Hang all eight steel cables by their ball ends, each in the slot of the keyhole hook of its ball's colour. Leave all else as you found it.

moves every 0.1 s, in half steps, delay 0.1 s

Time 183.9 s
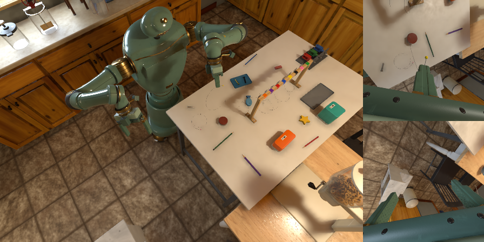C562 R439712348528588460594466492110e362697386 L536711410516592464506463407000e565689480

L563524589505526487500e548536586
L573522589507526486500e544542590
L583516585507526484500
L591512579507528484500
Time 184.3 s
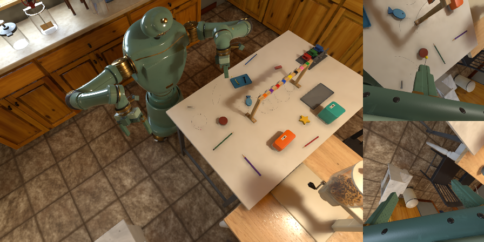C562 R439712348528587460594466492110e362698386 L548715426519591463487465407000e576696499

L596508575507526484500
L601508571507526484500
L602506568507526484500
L602506568507526484500
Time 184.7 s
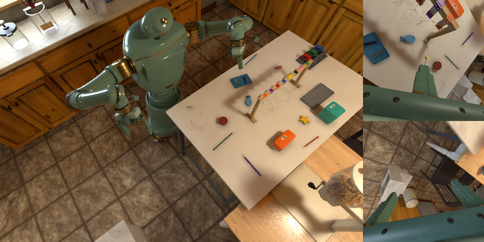C562 R439712348528587460594466492110e362698386 L572718445522590463461473412000e581706520

L602504568507526484500
L602508564507524484500
L600512560505524485500
L596518549505522485500
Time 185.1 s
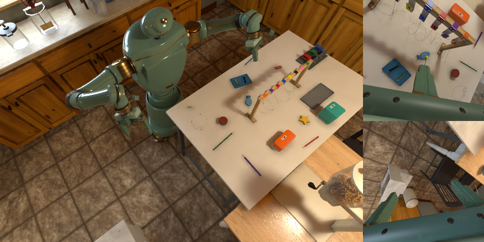C562 R439712348528587460594466492110e362698386 L595720459525589462442482420000e579713536

L588526535505520485500
L579536517505518487500
L571544503504514490500
L561552486503512492500
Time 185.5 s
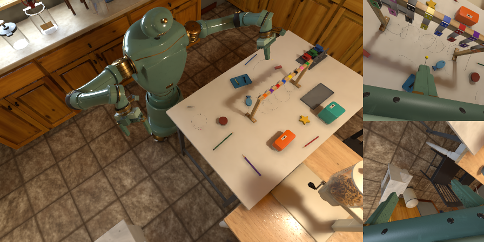C562 R439712348528587460594466492110e362698386 L614727466527588462429492430000e577717543

L551558472501510493500
L543558463501508493500
L537552459500506494500
L529546460500504496500
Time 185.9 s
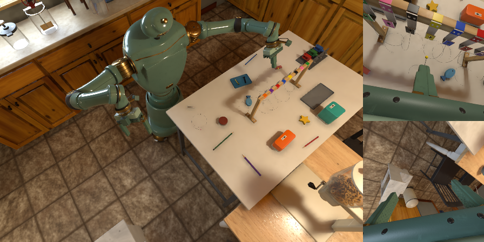C562 R439712348528587460594466492110e362698386 L625739460528588462424497436000e578722539

L523538467
L517526473499502498500
L512518478499502498500
L507508486
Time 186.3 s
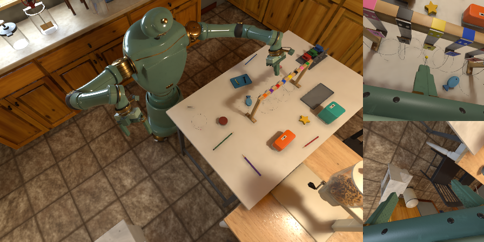C562 R439712348528588460594466492110e362698386 L629747454529588461422498437000e579727532

L504502494
L501500497
L499498498499500498500
hold
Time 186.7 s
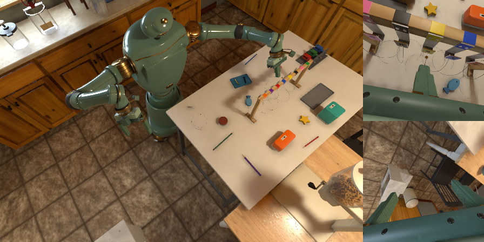C562 R439712348528587460594466492110e362698386 L630748452529587461422498437000e579728530

hold
hold
hold
hold
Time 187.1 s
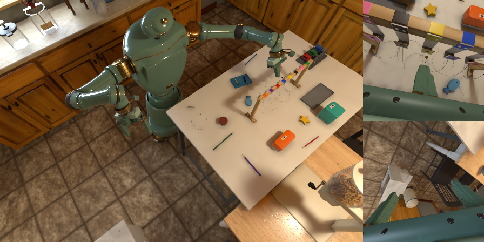C562 R439712348528588460594466492110e362698386 L630748452530587461422499438000e579728530

hold
hold
hold
hold
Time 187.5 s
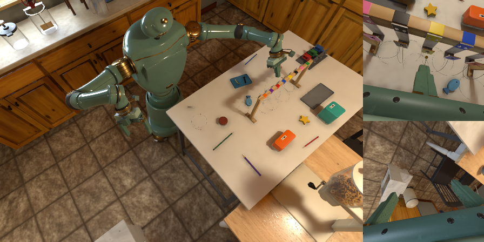C562 R439712348528588460594466492110e362698386 L630748452530587461422499438000e579728530

hold
hold
hold
L502498499
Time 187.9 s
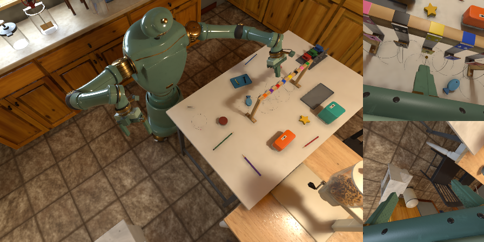C562 R439712348528588460594466492110e362698386 L630748452530587461422499438000e579728530

L507498495
L508498492
L507498491
L506498493
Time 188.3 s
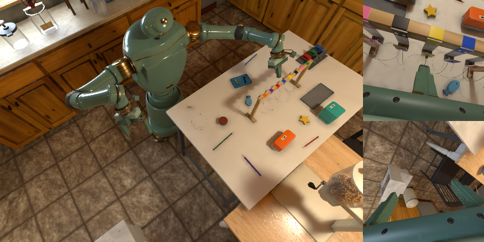C562 R439712348528588460594466492110e362698386 L632748450529587461422499438000e580728528

L506498493
L506500493
L504504494
L501506497
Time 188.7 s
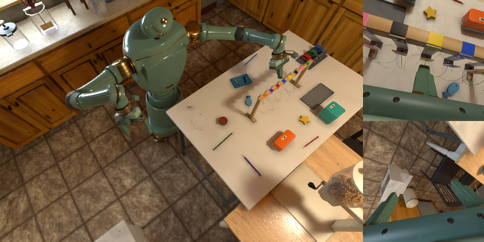C562 R439712348528588460594466492110e362698386 L633748449529587461422498437000e580728525

L500510500
L499510503
L499508503
hold
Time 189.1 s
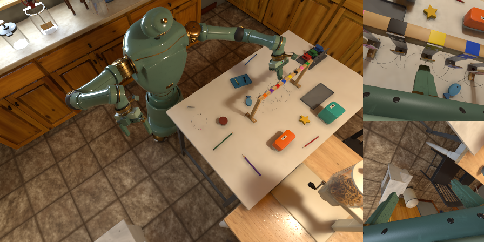C562 R439712348528588460594466492110e362698386 L633750449530587461422499438000e580729525

hold
hold
hold
hold
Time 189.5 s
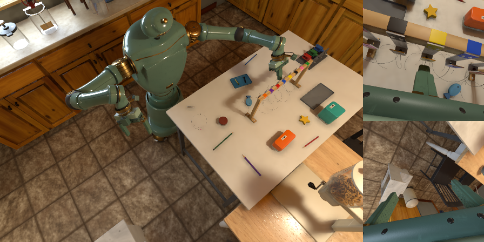C562 R439712348528588460594466492110e362698386 L633751449530587461422499438000e580729525

hold
hold
hold
hold
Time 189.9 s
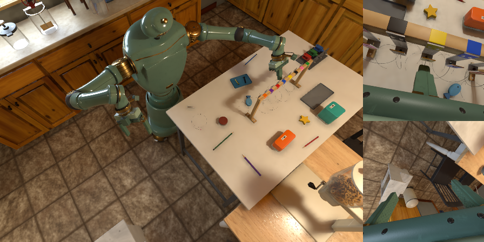C562 R439712348528588460594466492110e362698386 L633751449530587461422499438000e580729525

hold
hold
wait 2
L500500500500500500513
hold
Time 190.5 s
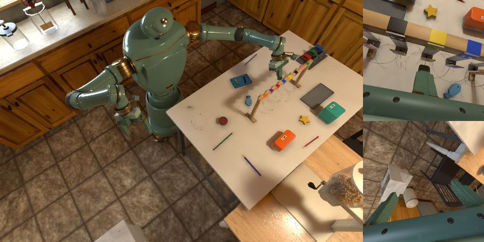C562 R439712348528588460594466492110e362698386 L633751449530587461422499438000e580729525

hold
L498498501
hold
hold
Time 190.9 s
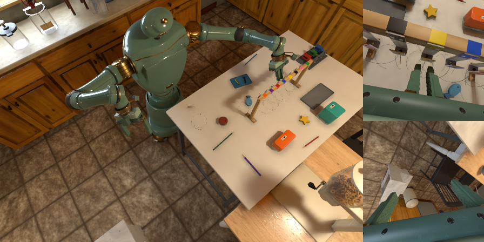C562 R439712348528588460594466492110e362698386 L633751448529587461422499438013e580729525

hold
hold
L492496512
L480492525
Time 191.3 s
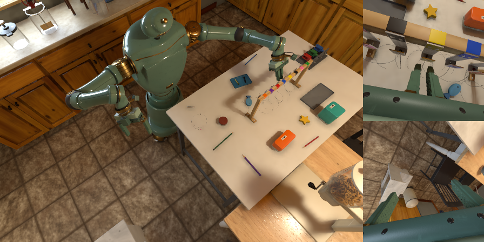C562 R439712348528588460594466491110e362698386 L633751449529587461422499438013e580729525

L458486541501500502500
L437484546502498504500
L411490515505496507500
L389496472508494510500
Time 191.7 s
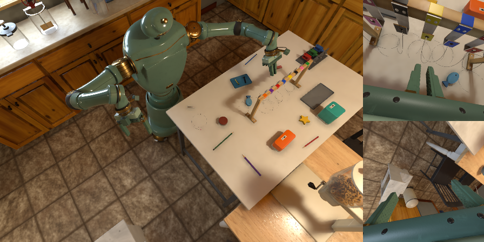C562 R439712348528587460594466492110e362698386 L622747457529588462423498436013e578727537

L382502445509492511500
L381504432510492513500
L380504430510492513500
L380502428509492511500
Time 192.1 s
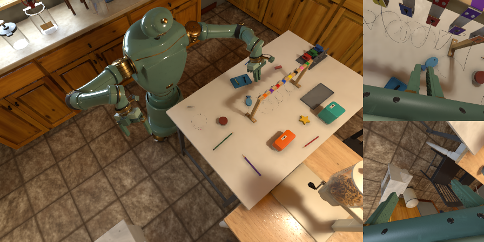C562 R439712348528588460594466491110e362698386 L596748444524592469427496432013e580727529

L380502428509492511500
L380504430509492511500
L383504431511492511500
L383502431511492511500e475476391
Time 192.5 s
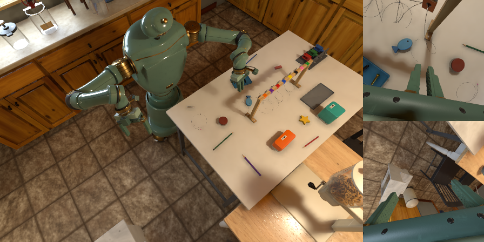C562 R439712348528588460594466491110e362698386 L570749428518596477432495427013e580723508

L380502430509492511500e464478392
L381502432509490511500e457476395
L383502431508490510500
L382502429508492510500
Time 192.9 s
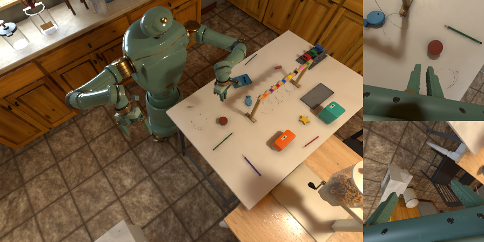C562 R439712348528588460594467491110e362697386 L543750412512598486438496422013e572717483

L382502429509492511500
L383506431509490511500
L391526435506490510500
L405552444506492508500e417538435
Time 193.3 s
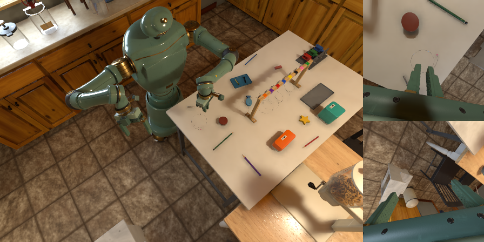C562 R439712348528588460594466491110e362697386 L517752397505600495444499417013e555712461

L437580463505494507500e441562462
L466600480502496506500e468572485
L488604492500496506500
L499594498
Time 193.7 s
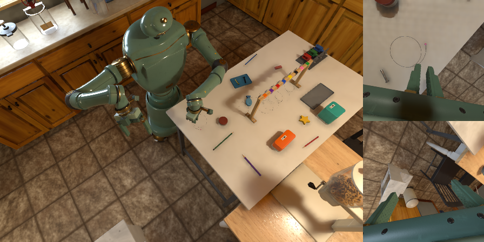C562 R439712348528588460594466491110e362697386 L505770390501600500447501415013e541722452

L503568501501498502500
L501540502
L500518500
hold
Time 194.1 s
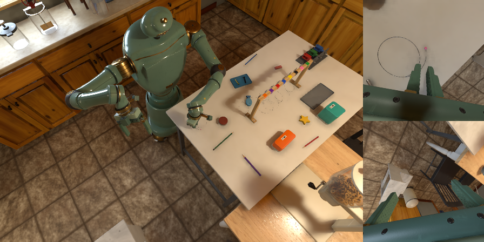C562 R439712348528587460594466491110e362697386 L505783390500600501448501414013e540733453

hold
hold
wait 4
L507506495498498501500
L511514491498496501500
